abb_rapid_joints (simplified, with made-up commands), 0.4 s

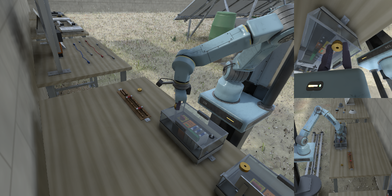R joints -48 43 -66 113 29 69 158, 511 26 111, -1 1 -100, -62 -79 0, 26. Torso joints 508. Base. Camera 955 437 524, -46 -69 -56, -85 53 5
MoveAbsJ [-48.3,43.2,-66.3,112.7,28.9,68.6,158.1], v10, fine, tool0;
g_MoveTo 25.8;
Set_torso [508.0];
Set_base [0.0,0.0,0.0];

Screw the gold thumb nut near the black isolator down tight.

MoveAbsJ [-49.4,45.1,-69.0,113.0,30.1,70.4,158.7], v30, fine, tool0;
g_MoveTo 35.9;
Set_base [0.0,-0.2,0.0];
